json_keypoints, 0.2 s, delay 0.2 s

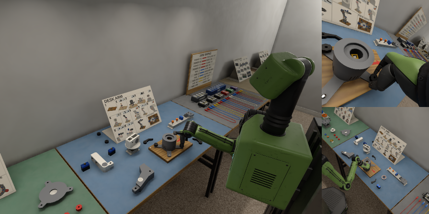R 424 -395 42, 0 0 -100, 44 -90 0, 16, tips 16 25 125, 15 66 126, 7 45 69, -10 43 61. Base. Camera 156 584 826, 36 -81 -46, -90 -43 6
{"arm": {"points": [423.8, -394.4, 162.4, 416.0, -378.6, 42.4, 431.9, -411.0, 42.5], "thumb": [16.4, 24.7, 125.0], "index": [15.0, 66.4, 125.8], "middle": [6.7, 45.2, 69.2], "ring": [-9.9, 42.7, 60.9]}, "base": [0.0, 0.0, 0.000]}

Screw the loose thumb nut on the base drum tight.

{"arm": {"points": [424.0, -394.5, 162.3, 418.5, -383.5, 42.3, 429.7, -406.2, 42.3], "thumb": [-0.4, 33.2, 124.2], "index": [32.1, 58.6, 125.0], "middle": [6.7, 45.2, 68.3], "ring": [-9.8, 42.6, 60.2]}}
